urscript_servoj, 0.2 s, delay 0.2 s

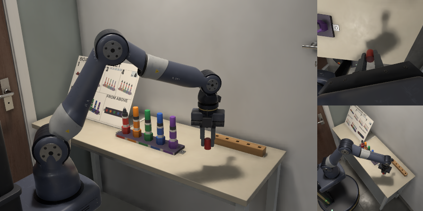R joints 42 40 69 0 70 114, 446 -350 105, 0 -1 -100, 41 -91 1, 22. Torso joints 454. Base. Camera -559 -887 693, 75 55 -37, 59 -81 -3
servoj([0.7361, 0.6996, 1.2067, -0.0039, 1.2293, 1.9838])
rq_move(204)
set_torso([0.454])
set_base([0.000, 0.000, 0.0000])

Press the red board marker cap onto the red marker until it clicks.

servoj([0.5701, 0.5384, 1.3374, -0.0055, 1.2691, 2.1268])
rq_move(254)
set_base([0.000, 0.000, -0.0001])
